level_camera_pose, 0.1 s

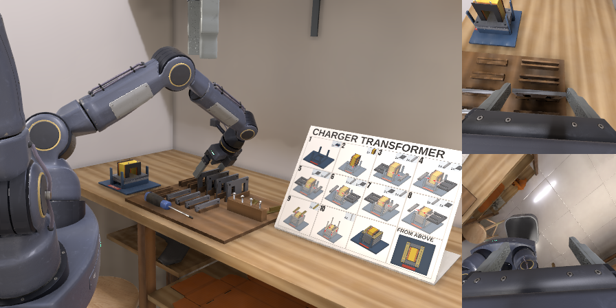R -39 12 614, 0 100 0, 20 0 -98, 110. L -58 417 1421, -48 77 43, 68 0 74, 103. Base. Camera 493, 1 25 97, 100 -3 0
R490503404500600500520500402110 L486604605452577543568500574103 B500500500

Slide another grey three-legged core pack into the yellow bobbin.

L486604605452577543568500574063
